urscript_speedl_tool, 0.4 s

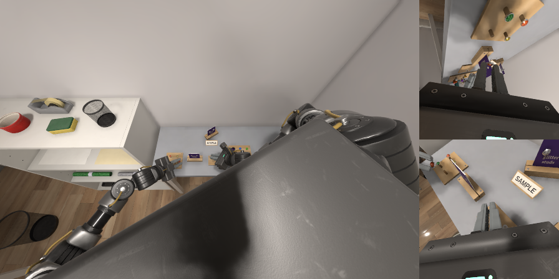R 17 737 313, -65 67 37, 50 0 87, 4. L -166 713 272, 51 62 60, -35 -48 80, 12. Base. Head -30 60. Camera 789, 0 87 50, 100 0 0

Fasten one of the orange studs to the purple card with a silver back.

speedl(in_tool([0.017, -0.011, -0.014, 0.00, 0.00, 0.00]), a=5) # right
rq_move(255) # right
speedl(in_tool([-0.030, -0.026, 0.010, -0.02, 0.00, 0.73]), a=5) # left
rq_move(255) # left
set_base([0.000, 0.000, 0.000])
set_head([0.00, 0.00])
